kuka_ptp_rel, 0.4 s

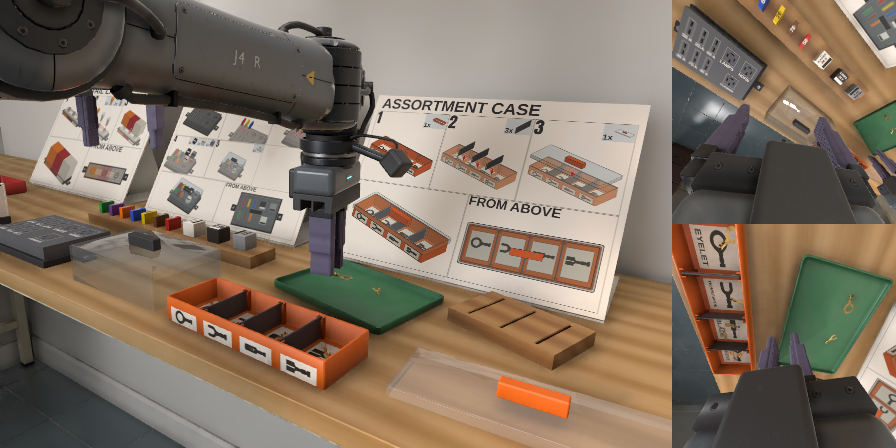R joints -7 0 9 95 -29 -88 -74, 382 -267 70, 0 0 -100, 100 6 0, 19. L joints 5 3 -28 104 16 -108 32, 419 100 193, 0 0 -100, 34 -94 0, 94. Torso joints 677. Base. Camera -142 -516 281, 88 40 -27, 42 -91 2

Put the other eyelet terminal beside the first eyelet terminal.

R: PTP_REL {A1 13.23, A2 1.83, A3 -7.57, A4 -15.83, A5 4.81, A6 2.75, A7 4.77}
L: PTP_REL {A1 -0.05, A2 0.02, A3 -0.02, A4 0.05, A5 0.01, A6 -0.01, A7 0.02}
